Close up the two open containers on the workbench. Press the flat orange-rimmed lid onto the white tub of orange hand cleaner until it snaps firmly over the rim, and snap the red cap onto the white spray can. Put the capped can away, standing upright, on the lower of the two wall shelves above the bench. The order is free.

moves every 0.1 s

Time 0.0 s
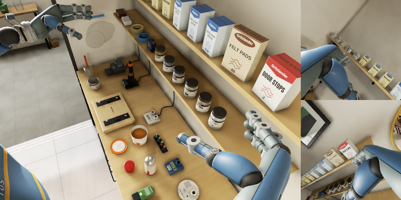C546 R541599322470531590595501531153t526483696i537667699m507668700r478668694e464578163 L422610483598517495491522403154t526517696i537333699m507332700r478331694e257661444

R499498498 L499498498
R499498498
Ri501500500m501500500r500484502
Ri503500500m502500500r500434490 L499498498
Ri504500500m503500500r502407454
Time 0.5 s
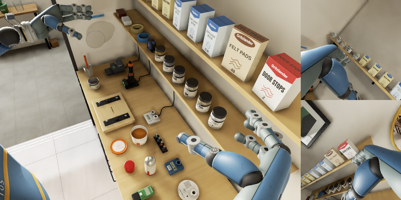C546 R541599322470531590595501531153t526483696i539667699m509668700r478618690e464578163 L422610483598517495491522403154t526517696i537333699m507332700r478331694e257660444

Rm503500500r504424417 L498498498
Rr503468429
hold
Rr500501490
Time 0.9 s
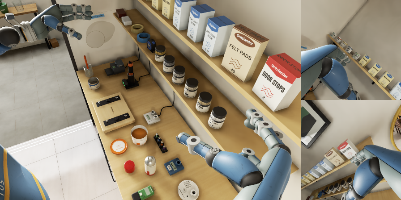C546 R541599322471531590595501531153t526482696i541667699m511668700r481565608e464578163 L422610482598517495491522403154t526517696i537333699m507332700r478331694e257660444

R498499498t500501500i501498501m500499500
R496504503500501500500t500509502i500487501m500491500
R493511510498502500500t500515502i500485501m500488500
R488522521496503500500t500513501i500489499m500488500
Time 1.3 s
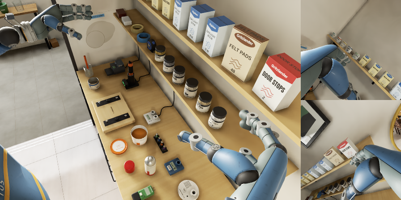C546 R541601324472532590596501530136t526493698i541652700m511657700r481565606e464577164 L422610482598517495491522403154t526517696i537333699m507332700r478331694e257660444

R484532533494505500500i500490499m500488500
R479541542493506500500t500503500i500488500m500488500
R477546547492507499500i500486500m500488500
R476549548492508499500t500504498i500488500m500488500
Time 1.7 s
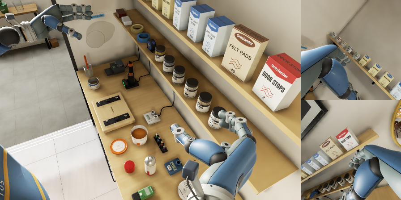C546 R536612335476537590597503525117t527499698i541639700m511644700r481565606e465565175 L422610482598517495491522403154t526517696i537333699m507332700r478331694e257660444

R476550547491508499500t500510499i500494500m500488500
R475550546491508500500t500512500i500497500m500495500
R474551544491508500500t500512500m500496500
R473552543491508500500t500504500i500497500
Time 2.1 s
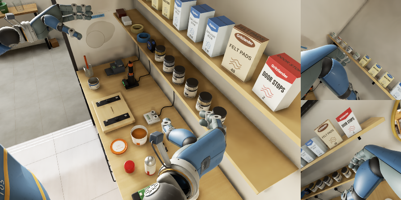C546 R528631353485546588599505515093t527513698i541632699m511633700r481565606e466549199 L422610483598517495491522403154t526517696i537333699m507332700r478331694e257660444

R472553542490508500500t500513500i500492500m500491499r500500496
R470553541490508500500t500501500i500499500m500499500r501500500
R468554540490507500500t500513499i500496500m500495499r500500498 L499498498
R467554538491507499500t500499500i500504500m500504500r500500502
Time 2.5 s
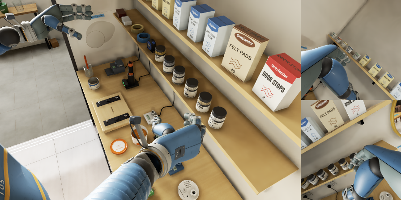C546 R520648366492554584600506506079t527523698i541627699m511628699r482565604e465539230 L422610483598518495491522403154t526517696i537333699m507332700r478331694e257660444

R465555536491507499500e480495609
R463556533491507499500
R462555530492507500500
R460556527492507500500t500499500
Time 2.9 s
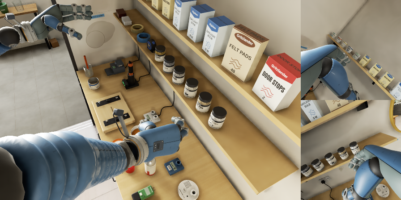C546 R511664376498561580600505498087t527519698i541631699m511632699r481565606e459538262 L422610483598518495491522403154t526517696i537333699m507332700r478331694e257660444

R458556523492507500500
R455557519492507500500
R453557515492506500500e482531569
R453557512492506500500e503541551
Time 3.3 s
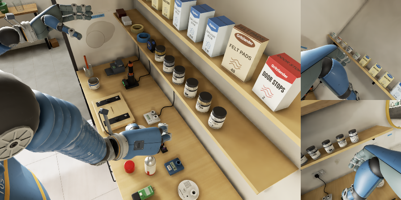C546 R496685384505568573599505489087t527518698i541631699m511632699r481565606e450544288 L422610483598518495491522403154t526517696i537333699m507332700r478331694e258660444

R454558509493506500500e523551535
R458559507493505500500e536562526
R460560506494505501500e544572520
R464561505495504501500e545580517
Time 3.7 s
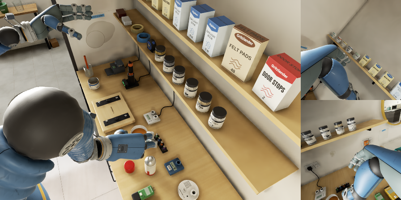C546 R484702387510573568598503482087t527518698i541631699m511632699r481565606e459561298 L422610483598518495491522403154t526517696i537333699m507332700r478331694e258660444

R467562504495504501500e540584516
R472563503496504501500e529583519
R475564503496503501500e514576524
R478564503496503501500e510575521
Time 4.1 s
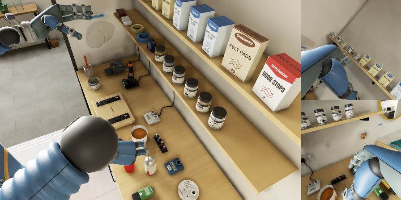C546 R474725389513577562597502477087t527518698i541631699m511632699r481565606e469586304 L422610483598518495491522403154t526517696i537333699m507332700r478331694e258660444

R482564502497503500500e511578514
R486564501497503500500e515585504
R491564499497503500500e516590497
R495564498e510585495
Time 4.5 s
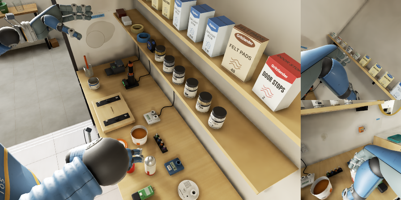C546 R470746390516580558596501473087t527518698i541631699m511632699r481565606e472612307 L422610483598518495491522403154t526517696i537333699m507332700r478331694e258660445

R497563498498502500500e501573499
R498563498498502501500e498574495
R498561499498502500500e495571493
R499554498498502500500
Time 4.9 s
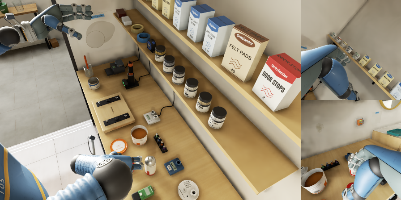C546 R470767390517581556596500471087t527518698i541631699m511632699r481565606e473635305 L422610483598517495491522403154t526517696i537333699m507332700r478331694e258660444

R500545497499502500500
R500530498
R500516498
hold
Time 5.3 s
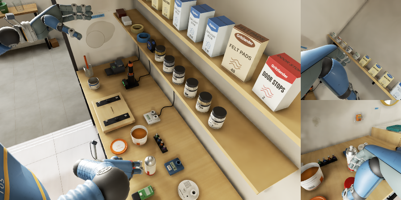C546 R470777389518582555595500469087t527518698i541631699m511632699r481565606e470647305 L422610483598517495491522403154t526517696i537333699m507332700r478331694e258660444

hold
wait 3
R500497498
hold
hold
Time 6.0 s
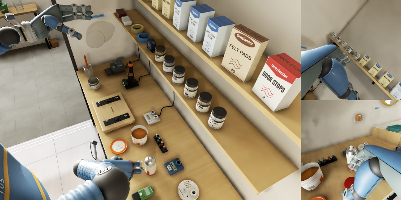C546 R470777389518582555595500469087t527518698i541631699m511632699r481565606e470647305 L422610483598517495491522403154t526517696i537333699m507332700r478331694e258660444

hold
hold
R498506499
R497515499t500505500i500496500m500496500
R497524499i500495500e492528497
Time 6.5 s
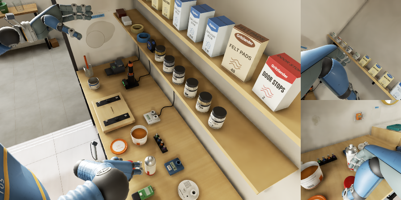C546 R470779389517582555595500469086t527519698i541630699m511631699r481565606e470648305 L422610483598517495491522403154t526517696i537333699m507332700r478331694e258660444

R498527499500500500500t500505500m500496500e494537490
R498527498t500501500i500499500m501500500e494536490
R499523498t500504500i500498500m500498500r500500498
R500515498t500501500i500499500m500499500r500499500
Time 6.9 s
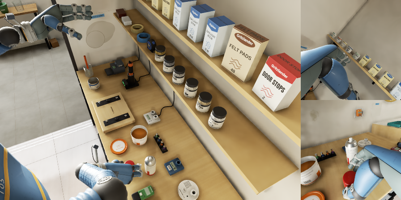C546 R469788389518582554595500469077t527524698i541626699m511628699r481565606e468659302 L422610483598517495491522403154t526517696i537333699m507332700r478331694e258660444

Rt500504500i500498500m500498500r500500499
Rt500499500i501500500r500500501
Rt500503500i500496500m500497500r500500501
Rt499504500i500495500m500496500
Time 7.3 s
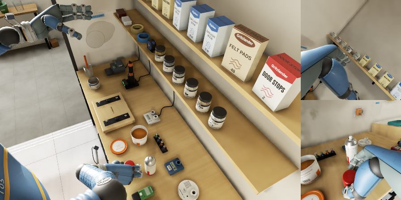C546 R469790389518582555595500469071t527526698i542623700m511625699r481565606e467660302 L422610483598517495491522403154t526517696i537333699m507332700r478331694e258660444

Rm500496500
Rt500504500i500495500m500496500
Rt500504500i500496500m500496500
Rt500504500i500496500m500496500
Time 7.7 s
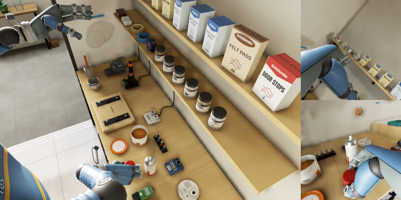C546 R469790389517582555595500469061t526531698i542618700m511619699r481564606e467660302 L422610483598517495491522403154t526517696i537333699m507332700r478331694e258660444

Rt500499500i500501500m500496500
Rt500500499i501500500m500501500
Rt500504499i500498500m500501500r500500499
Rt501508499i500496500m500499500r500500496
Rt501509499i499496499m500496499r500500495
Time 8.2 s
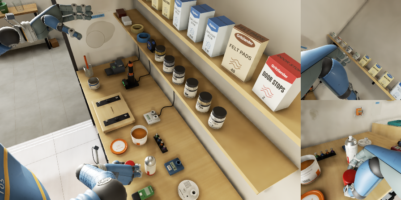C546 R469790389517582555595500469060t526532698i542618700m511619699r481565605e467660302 L422610483598517495491522403154t526517696i537333699m507332700r478331694e258660444

Ri499496499r500500495
Ri499495499m500496499r500500495
Rr500501495
Rr500501496
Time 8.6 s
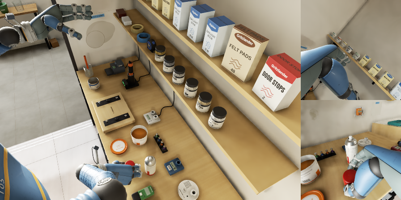C546 R469790389517582555595500469058t527533697i541617699m511618699r481565598e467660302 L422610483598517495491522403154t526517696i537333699m507332700r478331694e258660444

Rr500501496
Rr500501496
R499497498
R500487498r500502497
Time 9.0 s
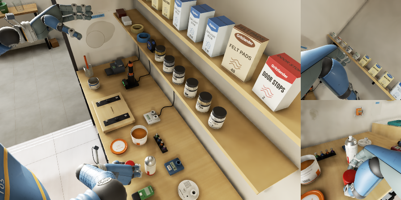C546 R469790389517582555595500469058t527533697i541616699m511617699r481566593e467660302 L422610483598517495491522403154t526517696i537333699m507332700r478331694e258660444

R500475498
R503457498500499500500
R506444498500497500500t500507500r500501499
R510433498500496500500
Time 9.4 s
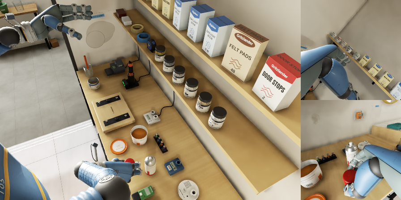C546 R470782389517582555595500470058t527533697i541616699m511617699r481568591e472652301 L422610483598517495491522403154t526517696i537333699m507332700r478331694e258660444

R512428498500495500500
R516426497499495500500t500508499i500495500m500496500e525440484
R521428497500494500500e525440478
R534437495500493500500
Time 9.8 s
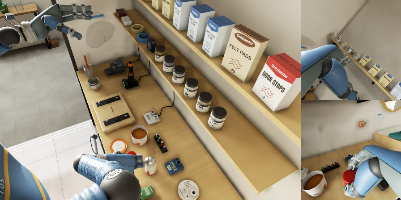C546 R473760389515582555597500474057t526533698i542616700m511617699r481569590e480633297 L422610483598517495491522403154t526517696i537333699m507332700r478331694e258660444

R547449494500492500500
R559468492500492500500
R563485491501492500500
R555497491501493500500
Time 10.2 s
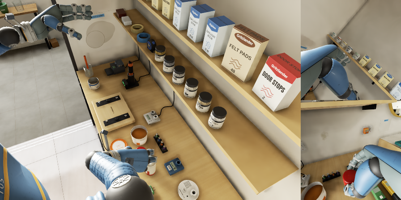C546 R490745387509583556599500483057t526533698i542616700m511617700r481569590e487619285 L422610483598517495491522403154t526517696i537333699m507332700r478331694e257660444

R544502492501495500500
R527502494
R513500496500499499500
hold
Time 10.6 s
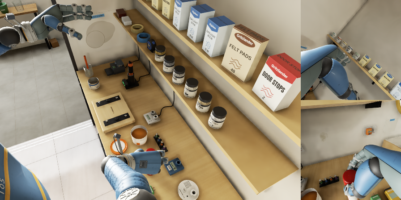C546 R501746385506582557599501488057t526533698i542616700m511617700r481569590e491617279 L422610483598517495491522403154t526517696i537333699m507332700r478331694e257660444

hold
hold
hold
hold
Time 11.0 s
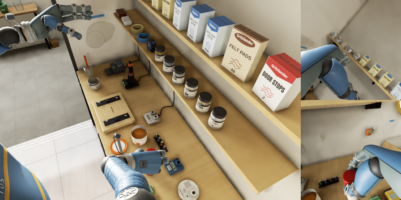C546 R501746385506582556599500488057t526533698i542616700m511617700r481569590e490617279 L422610483598517495491522403154t526517696i537333699m507332700r478331694e257660444

hold
R498506499
R497513500501500500500
R496520500
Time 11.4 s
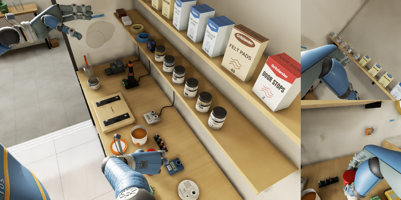C546 R501748385506582556599500488057t526533698i542616700m511617700r481569590e490618279 L422610483598517495491522403154t526517696i537333699m507332700r478331694e257660444

R497521499
R498519498
R500515498
R499512498e498516503
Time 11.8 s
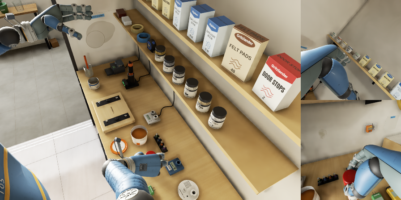C546 R501755386506582557599500488058t526532698i542616700m511617700r481569590e490624281 L422610483598517495491522403154t526517696i537333699m507332700r478331694e257660444

R499510498
hold
R499503498
hold
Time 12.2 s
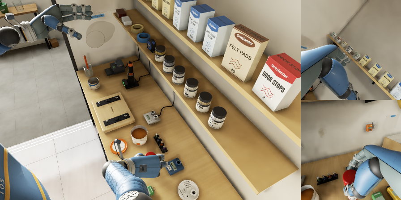C546 R501757386507582557599500488059t526532698i542616700m511617700r481569590e490627280 L422610483598517495491522403154t526517696i537333699m507332700r478331694e257660444

R499503499500500500500
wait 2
R499503498t501513498i499495499m499495499r500500501
R499504498t502522496i499490498m499491497r500499502
R499507498t503531493i498486497m499487496
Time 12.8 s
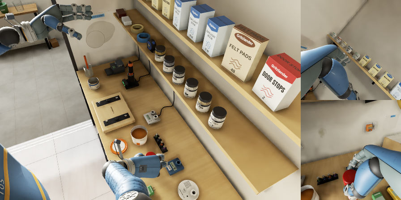C546 R501757386507582557599500488058t527532698i542616700m511617699r481569591e489627280 L422610483598517495491522403154t526517696i537333699m507332700r478331694e258660444

R499511497t502532493i498486497r500500499
R498514497i498485497m500487497
R498517496
Rm500487497
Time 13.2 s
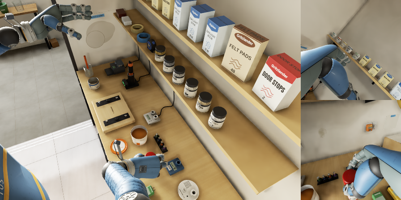C546 R501758386507581558599499488057t529533698i542615699m511616699r481568590e489628280 L421610482598517495491522403154t526517696i537333699m507332700r478331694e258660444

hold
hold
R499507498t499530493i498486497m499488497
R499500499t499526495i498488498m499490498
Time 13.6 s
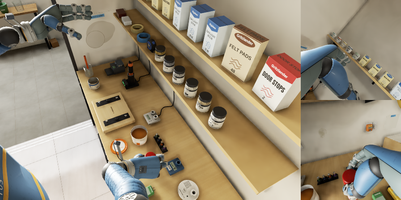C546 R501758385507581558599499489057t530532698i543615699m512616698r481568590e489628280 L422610483598517495491522403154t526517696i537333699m507332700r478331694e258660445

R500495499t499524495i498489498m499491498
R499491499t499522496i498490499m499492499
R499489499t499521497i498491499m500492499
R498487499t500519496
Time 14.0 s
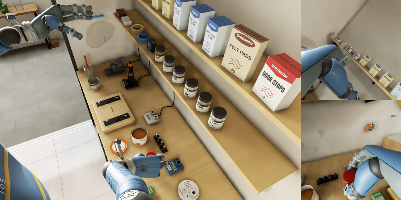C546 R501757386507582557599500488058t527533698i542616700m511617699r481568590e490626281 L422610483598518495491522403154t526517696i537333699m507332700r478331694e258660445

R499488498t502518497
R499491498i499491498m500491498
Rt502517497
Rm500492498
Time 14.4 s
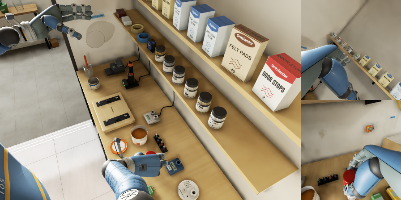C546 R501754386507582557599500488058t527532698i542616700m511617700r481568590e490624280 L422610483598517495491522403154t526517696i537333699m507332700r478331694e257661444

R500497498
Rt502517497
R499498498
R499501498
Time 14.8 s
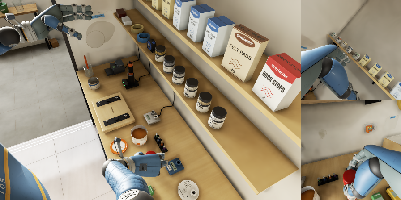C546 R501754386507582557599500488058t527532698i542616700m511617700r481568590e490624280 L422610483598517495491522403154t526517696i537333699m507332700r478331694e257660444

R499504498
R499506498
R499507499t502512498i499494499m500494498
R500505499t501504500i500498500m500498500
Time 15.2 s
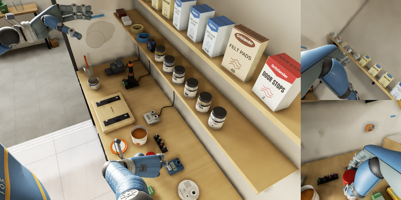C546 R501757386507582557599500488058t528532698i542616700m511617699r481568590e489626281 L422610483598517495491522403154t526517696i537333699m507332700r478331694e257660444

Rt500499500i500501500m500501500
Rt499498500i500502500m500503500
R499500497t499498500i500503500m500504500
Rt499497500i500504500m500504500
